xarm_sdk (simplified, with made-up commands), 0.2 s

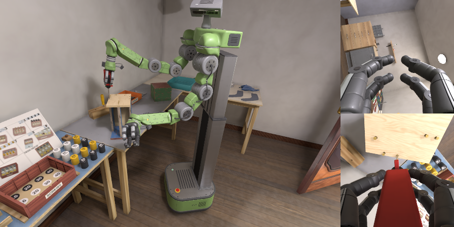R 677 -72 1218, 22 5 -97, -22 98 0, 35, tips 18 -25 145, 18 25 145, -18 26 146, -18 -24 145. L 506 562 1171, 8 97 21, 17 -22 96, 11, tips 18 14 147, 18 -14 146, -18 -14 147, -18 14 146. Base. Camera 459 1170 1620, -17 -87 -47, -98 16 5
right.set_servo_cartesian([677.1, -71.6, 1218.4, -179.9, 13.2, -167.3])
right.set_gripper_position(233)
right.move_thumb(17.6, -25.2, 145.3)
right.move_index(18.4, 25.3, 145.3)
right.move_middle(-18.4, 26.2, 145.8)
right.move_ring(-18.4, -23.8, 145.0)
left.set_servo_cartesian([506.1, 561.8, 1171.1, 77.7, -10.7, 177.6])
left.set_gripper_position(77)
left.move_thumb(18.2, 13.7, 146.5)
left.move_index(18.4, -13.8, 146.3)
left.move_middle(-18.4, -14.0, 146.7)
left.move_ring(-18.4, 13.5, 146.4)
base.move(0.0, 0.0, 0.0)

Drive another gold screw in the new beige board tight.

right.set_servo_cartesian([678.5, -76.5, 1238.9, -179.9, 12.8, -168.3])
right.set_gripper_position(132)
right.move_thumb(18.4, 14.4, 124.3)
right.move_index(18.4, -27.2, 111.4)
right.move_middle(-18.4, -27.6, 110.6)
right.move_ring(-18.4, 27.1, 111.5)
left.set_servo_cartesian([506.9, 561.6, 1170.8, 77.7, -10.6, 177.6])
left.set_gripper_position(79)
left.move_thumb(18.2, 14.0, 146.3)
left.move_index(18.4, -13.7, 146.3)
left.move_middle(-18.4, -14.5, 146.4)
left.move_ring(-18.4, 13.8, 146.5)
base.move(0.2, 0.0, 0.0)
